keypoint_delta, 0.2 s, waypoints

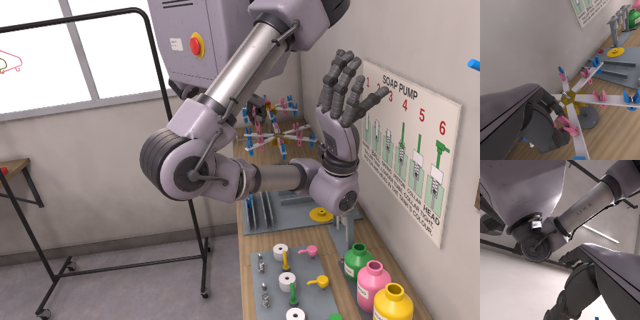R 185 154 569, 65 -75 14, -67 -65 -35, 96, tips 15 -12 123, 26 105 124, 5 106 125, -16 106 122, -40 102 103. L 9 530 1440, -1 100 1, -96 -2 27, 9, tips 14 -29 124, 22 -62 125, 5 -45 63, -12 -43 56, -28 -41 51. Base. Camera 747, -6 44 90, 99 14 0

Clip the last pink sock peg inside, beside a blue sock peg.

R500500500t500500500i500500500m500500500r500500500 L500506500509500498491500503t502488497i499512496m500500500r500500500l500500500 B500500500
